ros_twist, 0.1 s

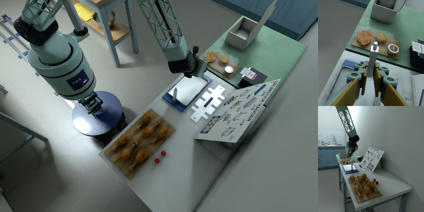R 714 506 157, 0 70 -72, 99 12 11, 13. Base. Camera 982 -157 956, -32 35 -88, 74 67 -1

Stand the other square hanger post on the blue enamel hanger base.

twist: {linear: {x: -0.048, y: 0.108, z: -0.021}, angular: {x: -0.02, y: 0.30, z: -0.33}}
gripper: {position: 0.000}
cmd_vel: {linear: {x: 0.000, y: 0.000}, angular: {z: 0.00}}
